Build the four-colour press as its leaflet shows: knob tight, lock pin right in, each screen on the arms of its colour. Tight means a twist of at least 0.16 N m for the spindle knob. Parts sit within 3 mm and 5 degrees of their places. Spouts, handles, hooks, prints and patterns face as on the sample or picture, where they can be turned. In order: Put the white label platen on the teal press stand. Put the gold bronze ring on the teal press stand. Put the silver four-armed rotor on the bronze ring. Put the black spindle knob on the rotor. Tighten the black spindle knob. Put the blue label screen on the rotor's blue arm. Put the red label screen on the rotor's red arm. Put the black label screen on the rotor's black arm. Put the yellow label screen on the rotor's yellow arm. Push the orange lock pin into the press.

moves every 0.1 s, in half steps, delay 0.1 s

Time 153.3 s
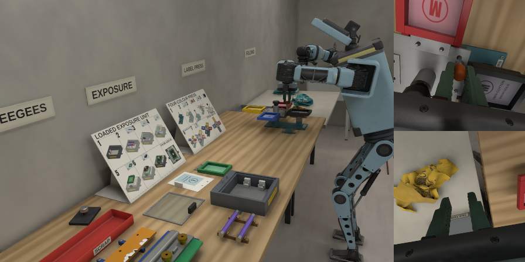C518 R680594792500600500449500414026e744556831 L635615731500600499587500451017e612555658

hold
hold
hold
L499500504
L497500509
hold
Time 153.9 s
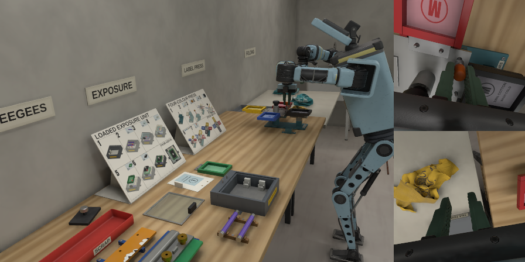C518 R680594792500600500449500414026e744556831 L635616731500600500587500451017e613555658

hold
hold
hold
L499500501
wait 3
L499500501
hold
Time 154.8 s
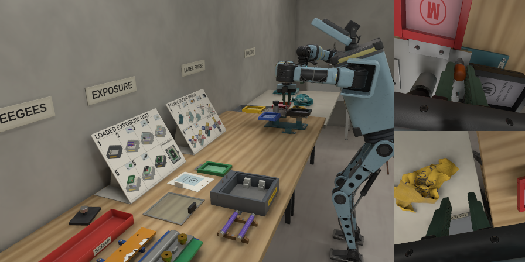C518 R680594792500600500449500414026e744556831 L635616732500600499587499451017e613555659

hold
L499506501
L500514500
L500520500
L500522500
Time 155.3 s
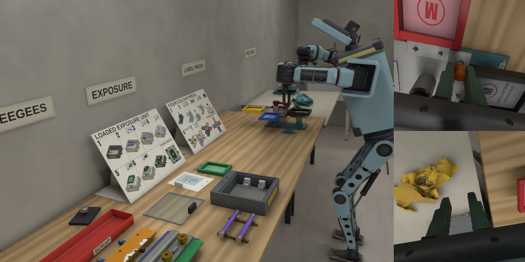C518 R680594792500600500449500414026e744556831 L635618732500600499587499451017e613556659

L500522500
L499520501
L499516501
hold
hold
L499510499
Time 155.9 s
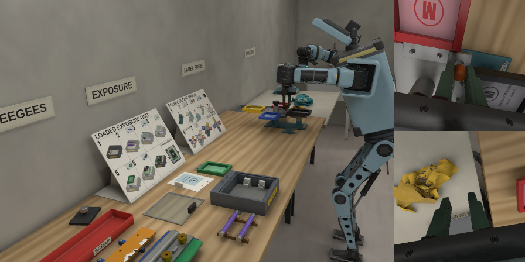C518 R680594792500600500449500414026e744556831 L635620732500600499587500451017e613557660

L497504500500502500515
L497502500
hold
hold
hold
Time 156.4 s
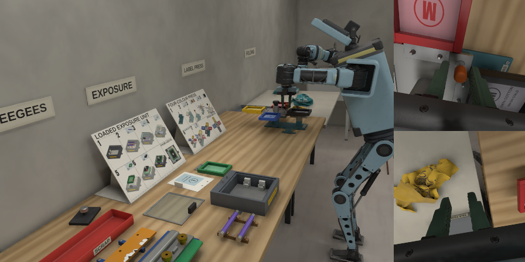C518 R680594792500600500449500414026e744556831 L635620732500600499587500450032e613558659

hold
hold
L500484500
L500464500
L500438500500508500500
